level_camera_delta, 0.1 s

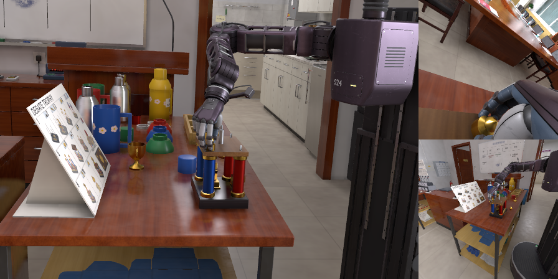R 19 318 1260, 1 100 1, -43 1 -90, 17, tips 11 24 104, 20 54 105, 4 54 104, -8 33 49, -18 33 44. Base. Camera 1245, 1 23 97, 100 -5 0

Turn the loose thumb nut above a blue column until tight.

R500499499499549501485t505515496i499492498m501493497r500500500l500501499 B500500500
